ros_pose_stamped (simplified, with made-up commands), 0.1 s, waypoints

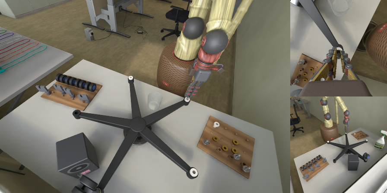R 351 236 175, 0 0 -100, -74 -67 0, 10. Base. Camera 851 361 679, -48 -41 -78, -70 71 6
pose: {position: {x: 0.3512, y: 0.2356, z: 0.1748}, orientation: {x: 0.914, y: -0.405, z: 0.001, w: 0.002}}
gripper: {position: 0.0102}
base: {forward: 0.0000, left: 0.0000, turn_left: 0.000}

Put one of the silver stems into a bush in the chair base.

pose: {position: {x: 0.3500, y: 0.2368, z: 0.1726}, orientation: {x: 0.912, y: -0.410, z: 0.001, w: 0.001}}
gripper: {position: 0.0000}
base: {forward: 0.0009, left: -0.0003, turn_left: 0.000}
